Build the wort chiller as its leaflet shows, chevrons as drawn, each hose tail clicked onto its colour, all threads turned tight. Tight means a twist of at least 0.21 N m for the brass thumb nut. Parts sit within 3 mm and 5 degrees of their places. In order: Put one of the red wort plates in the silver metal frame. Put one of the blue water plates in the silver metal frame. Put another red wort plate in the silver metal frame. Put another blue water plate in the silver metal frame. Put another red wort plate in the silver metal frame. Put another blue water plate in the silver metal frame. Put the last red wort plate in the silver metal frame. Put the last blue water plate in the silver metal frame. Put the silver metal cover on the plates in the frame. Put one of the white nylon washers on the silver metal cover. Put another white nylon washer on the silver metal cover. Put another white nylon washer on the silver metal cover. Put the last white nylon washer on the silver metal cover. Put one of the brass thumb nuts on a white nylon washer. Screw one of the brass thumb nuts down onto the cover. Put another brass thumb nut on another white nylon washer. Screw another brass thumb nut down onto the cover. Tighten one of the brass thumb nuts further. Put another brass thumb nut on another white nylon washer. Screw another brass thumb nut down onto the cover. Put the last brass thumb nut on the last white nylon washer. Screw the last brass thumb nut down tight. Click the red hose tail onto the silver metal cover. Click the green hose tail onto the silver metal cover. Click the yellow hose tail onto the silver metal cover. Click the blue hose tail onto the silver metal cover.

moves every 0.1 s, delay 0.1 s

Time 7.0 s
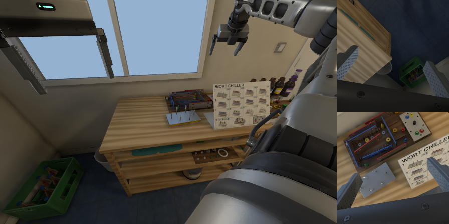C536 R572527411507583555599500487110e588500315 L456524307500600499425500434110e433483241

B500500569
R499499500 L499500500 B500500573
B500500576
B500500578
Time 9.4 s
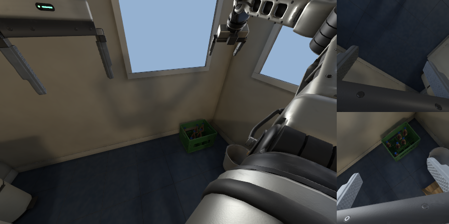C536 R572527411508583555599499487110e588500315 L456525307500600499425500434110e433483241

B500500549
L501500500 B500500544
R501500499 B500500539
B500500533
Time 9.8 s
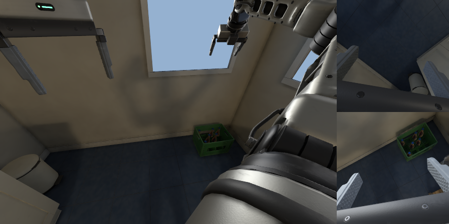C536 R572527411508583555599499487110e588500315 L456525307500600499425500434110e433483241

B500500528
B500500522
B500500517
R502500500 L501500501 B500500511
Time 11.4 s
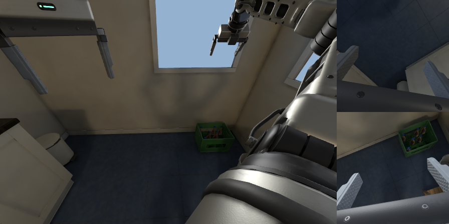C536 R573527411507583555599500487110e588501314 L456524308500600499425500434110e433483241

B449500500
R499500501 B459500499
B470500499
B481500500
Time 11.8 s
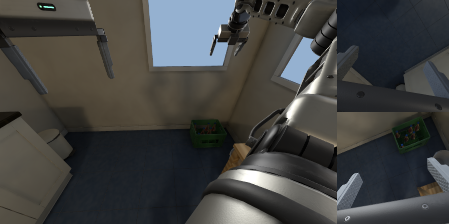C536 R572526411507583555599500487110e588501315 L456524308500600500425500434110e433483241

hold
hold
hold
hold
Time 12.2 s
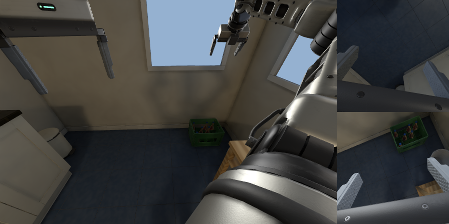C536 R572526411507583555599500487110e588501315 L456524308500600499425500434110e433483241

hold
hold
hold
hold
B498500497
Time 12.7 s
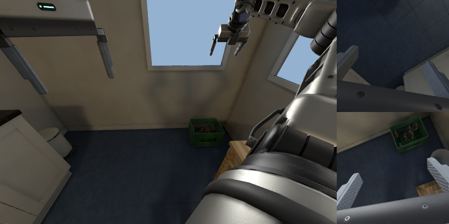C536 R573527411507583555599500487110e588501314 L456524308500600499425500434110e433483241

B493500488
B486500475
R503500499 B479501462
L503499499 B473501452
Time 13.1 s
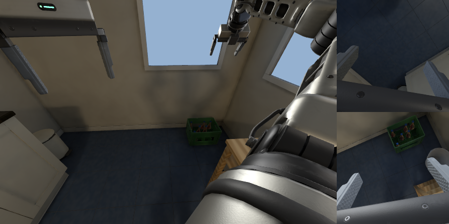C536 R573527411508583555599499487110e589501314 L456525308500600499425500434110e434483241

R502499498 B468502443
B464502435
R502500499 B460503428
B458503424
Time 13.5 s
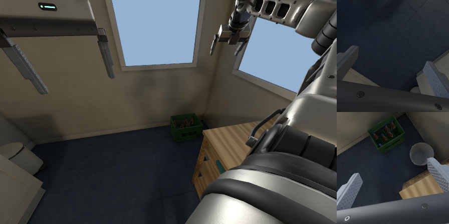C536 R573526411507583555599499487110e589501314 L456525308500600499425500434110e433483241

B457503422
L500500500 B457503422
B458503425
B460503429
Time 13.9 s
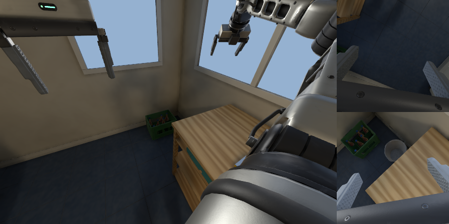C536 R573527411507583555599500487110e588501314 L456524308500600499425500434110e433483241

B464502435
B469502443
B474501453
R497500501 L498500500 B480501464
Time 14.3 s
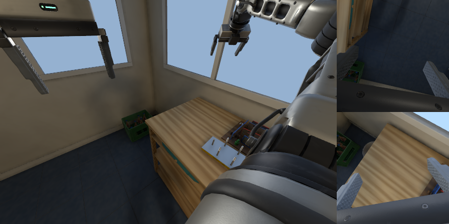C536 R573527411507583555599500488110e588501314 L457524308500600499425499434110e433483241

L498500500 B487500476
B494500488
R497500501 L497501501 B498500490
B500500478
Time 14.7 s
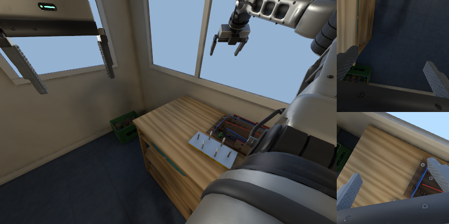C536 R573526411507583555599500488110e588501315 L456524308500600499425500434110e433483241

R501500500 L501500500 B500500460
B500500447
R503501500 B500500445
B500500453
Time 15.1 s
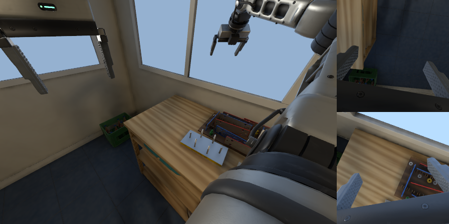C536 R573527411507583555599499487110e588501314 L456524308500600499425500434110e433483241

B500500469
R498500500 B500500487
R497500500 L498500500
hold
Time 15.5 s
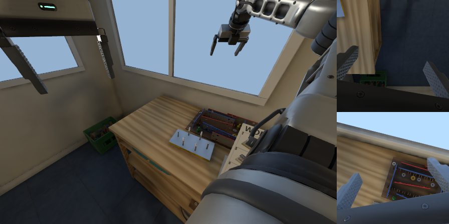C536 R573527411507583555599500487110e588501314 L456524308500600499425500434110e433483241

hold
hold
L501500500
hold
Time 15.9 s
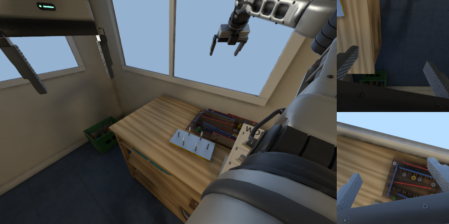C536 R572527411507583555599500487110e588501314 L456524308500600499425500434110e433483241

hold
L500500500
R501501500
R504502499500501501500
R508503498499503502500
R512505496498504503500
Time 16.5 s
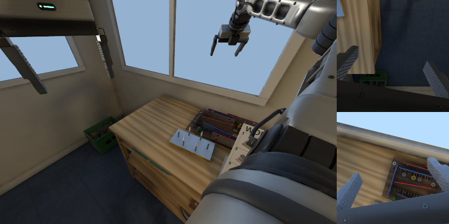C536 R574527411507583555599500486110e589501314 L456524308500600499425500434110e433483241

R516507495498505504500
R518509494498506505500e508505495
R520511493497507506500e508504494
R522513492497508507500
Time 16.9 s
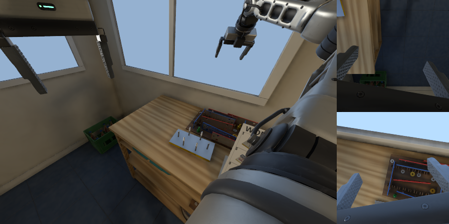C536 R580530408506586551597506478110e591503313 L456524308500600499425500434110e433483241

R522517491496509508500
R522520490495510508500
R521523489494510509500
R518525488494509510500
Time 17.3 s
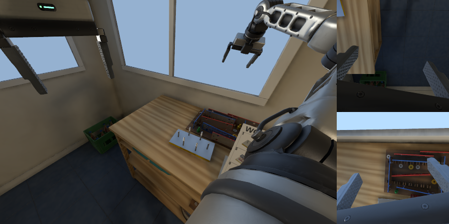C536 R590538404502589545592516465110e596508311 L456525308500600499425500434110e433483241

R515528488493509511500
R512530489493509511500
R507532489492509511500e507519499
R502532489491508511500e505522501
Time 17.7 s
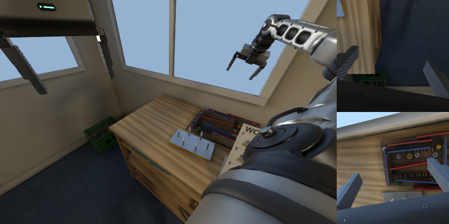C536 R596550399492593537583527451110e600515309 L456524308500600499425500434110e433483241

R497532490491507512500e503520504
R493532492491506512500e501520505
R488530493491506511500e500520506
R484527494491505510500e498518508
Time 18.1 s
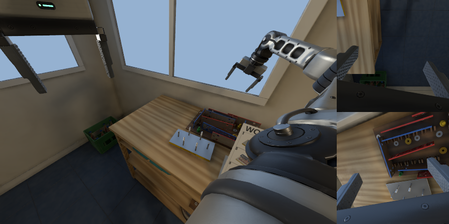C536 R594564396479594526572533439110e602523310 L456524308500600499425500434110e433483241

R480524495491504509500e497517508
R477521496491503509500e495516510
R475516497491502508500e493512512
R475512498491501507500e491509511
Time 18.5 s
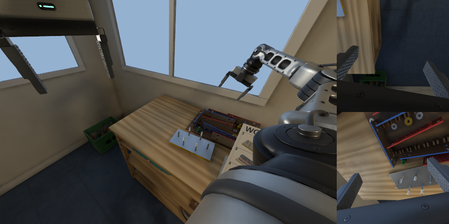C536 R585574394467593515563534430110e600531313 L456524308500600499425500434110e433483241

R474508499492501506500e492507511
R474505500493501505500e491505511
R475501500494500504500e490504511
R472500500494497502500e487503513
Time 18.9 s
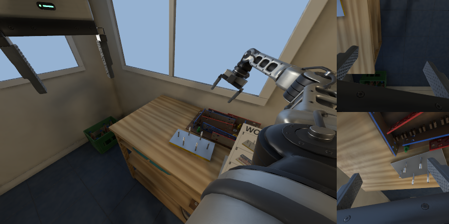C536 R574577393459591505560531426110e596534318 L456524308500600499425500434110e433483241

R467499500494494498500e482501517
R463498500494491494500e479493518 Le499498500
R465496499495490492500e478488518 Le500501500
R467490499496489490500e476484516
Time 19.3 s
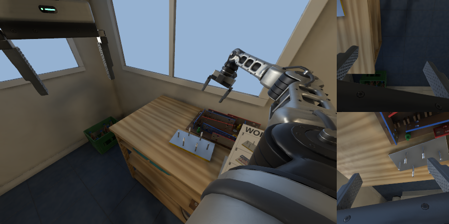C536 R562578393462592494566523429110e590535324 L456525308500600499425500434110e433483241

R470484499497490488500e476483516
R479484499499493489500e481483512
R486487499499495491500e485486507
R489486500500496492500e487486505
